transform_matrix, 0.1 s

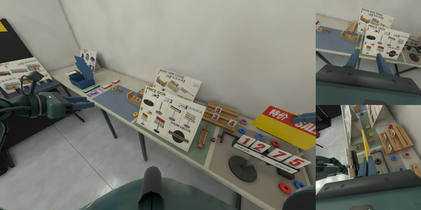R 371 -560 1136, 47 53 -70, 74 -68 -2, 3. L 457 271 1178, 69 -54 -48, -62 -79 0, 50. Base. Camera 114 -3 1445, 76 -3 -65, -4 -100 0
right matrix: 0.483 0.737 0.473 0.371 0.508 -0.676 0.534 -0.560 0.713 -0.017 -0.701 1.136; gripper: 0.003
left matrix: 0.376 -0.618 0.690 0.457 -0.295 -0.786 -0.543 0.271 0.878 0.001 -0.478 1.178; gripper: 0.050
base: 0.000 0.000 0.000

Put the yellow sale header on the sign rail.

right matrix: 0.483 0.737 0.472 0.371 0.509 -0.675 0.534 -0.560 0.713 -0.018 -0.701 1.136; gripper: 0.000
left matrix: 0.376 -0.619 0.690 0.457 -0.297 -0.785 -0.543 0.270 0.878 -0.001 -0.479 1.178
base: 0.000 0.006 -0.026
